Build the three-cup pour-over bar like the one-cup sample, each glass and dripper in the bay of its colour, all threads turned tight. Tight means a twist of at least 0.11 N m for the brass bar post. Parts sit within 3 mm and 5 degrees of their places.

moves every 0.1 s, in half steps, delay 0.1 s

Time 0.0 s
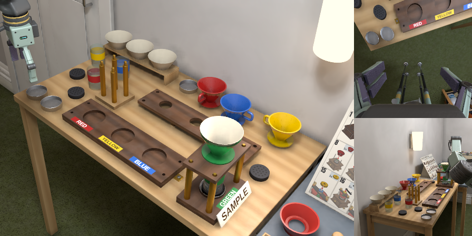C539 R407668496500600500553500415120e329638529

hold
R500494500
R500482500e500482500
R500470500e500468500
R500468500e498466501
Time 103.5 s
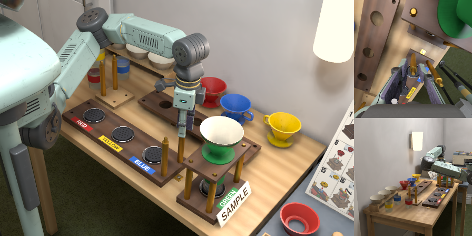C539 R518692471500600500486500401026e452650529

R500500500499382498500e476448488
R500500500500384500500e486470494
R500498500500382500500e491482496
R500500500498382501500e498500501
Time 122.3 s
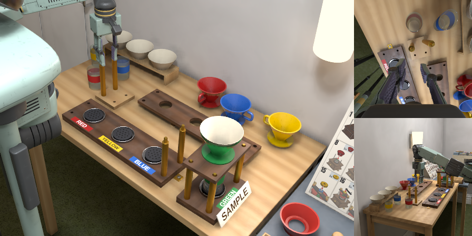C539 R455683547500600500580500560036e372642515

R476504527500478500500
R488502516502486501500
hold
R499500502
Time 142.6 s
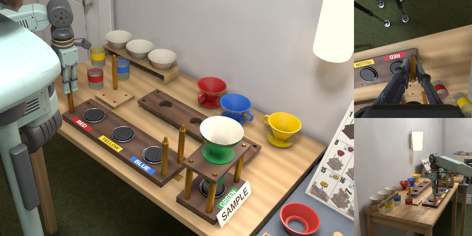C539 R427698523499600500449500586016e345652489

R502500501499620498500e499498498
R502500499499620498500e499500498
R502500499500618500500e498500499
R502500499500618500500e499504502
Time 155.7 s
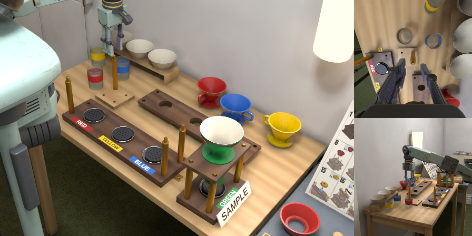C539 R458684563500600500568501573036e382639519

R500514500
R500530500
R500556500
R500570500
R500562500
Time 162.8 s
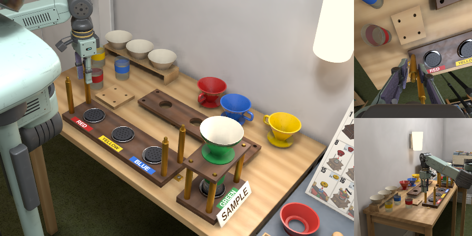C539 R439697537500600500553500415026e357657506

R500500500
hold
hold
R500500500500454500500
R500500500500406500500
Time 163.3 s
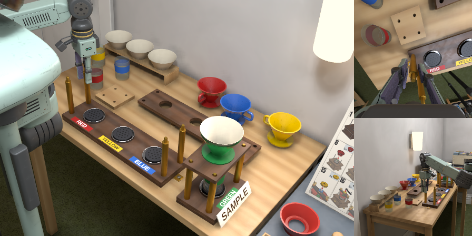C539 R439697537500600500552500415026e357657506

R500500500500384500500e498450478
R500500500500382500500
R500500500500382500500
R500500500500382500500
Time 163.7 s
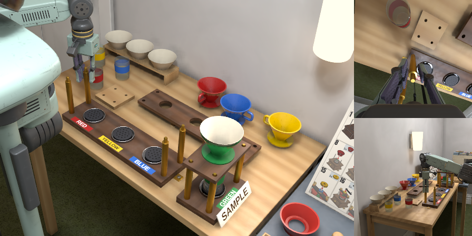C539 R439697537500600500595500470026e356648503

R500498500502384499500e501478489
R498498501502382499500e499498498
R500500500499384498500e498502499
R500502500499382498500e498506501
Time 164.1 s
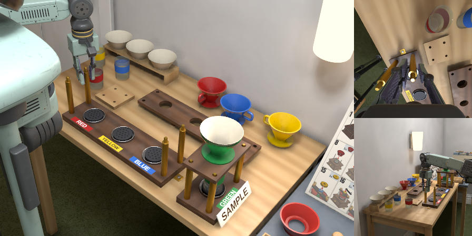C539 R439697537500600500581500559026e357643500

R500500500500382500500e501494498
R500500500500382500500e500500500
R500500500500380500500e502496499
R500500500500384500500e501504502
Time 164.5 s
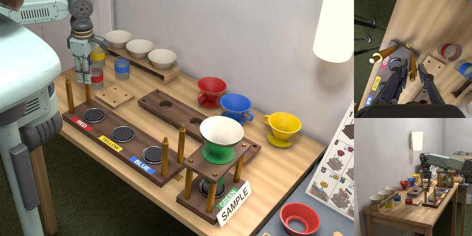C539 R439697537500600500510500600026e357642500

R500500500500384500500e501506504
R500500500500382500500e500500500
R500500500500382500500e500498500
R500500500500382500500e501492498
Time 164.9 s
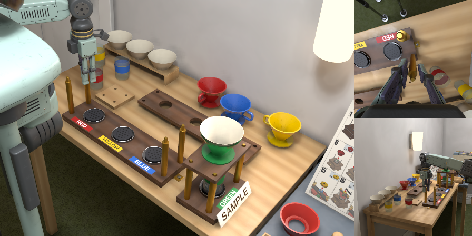C539 R439697537500600500433500575026e357643500

R502500499500384500500e501502502
R500500500500382500500e500500500
R500500500500384500500e499506502
R500500500500382500500e501494498
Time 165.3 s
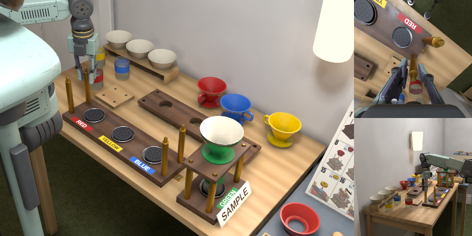C539 R439697537500600500400500501026e357643500

R500500500500384500500e499498498
R500500500500380500500e500502500
R500500500500382500500e500498500
R500500500500384500500e502496499
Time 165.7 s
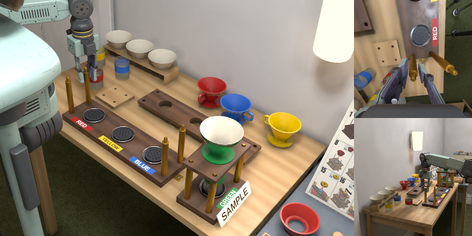C539 R439697537500600500432500427026e357642500

R500500500500384500500e501492496
R500500500500392500500e501492496
R500500500500428500500
R500500500500470500500
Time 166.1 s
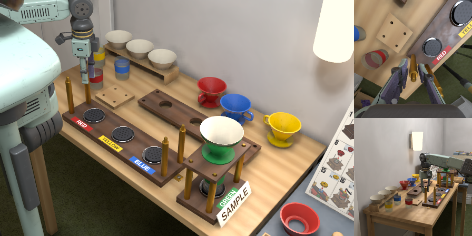C539 R439697537500600500503500400026e357641499

hold
R500500500500500500474
hold
hold
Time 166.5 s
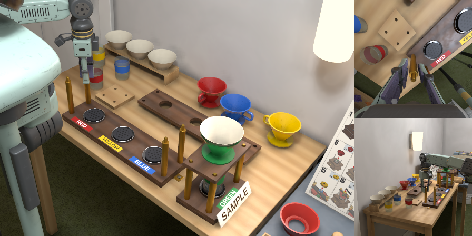C539 R439697537500600500509500400024e357640499

hold
hold
hold
hold
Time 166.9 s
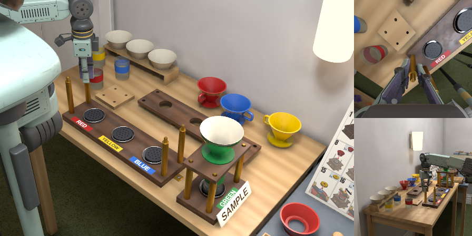C539 R439697537500600500508500400016e357640499

hold
R501500502500546500500e497526513
R501500502500592500500
R501500502500618500500
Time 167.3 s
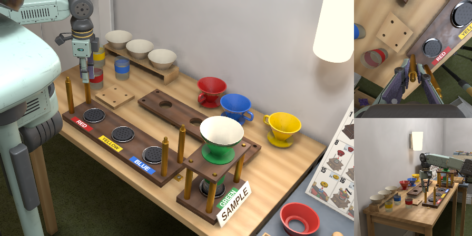C539 R439697537500600500488500401016e357642500

R501500502500618500500e497558526
R501500502499620498500e498538515
R501500502499620498500e500520508
R501500502500618500500e501502502
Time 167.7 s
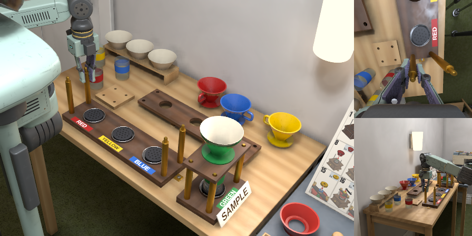C539 R439697537500600500419500442016e356652504

R501500502500620500500e501502502
R502500501500618500500e501490498
R502500501500620500500e501502502
R502500501500618500500e499496498
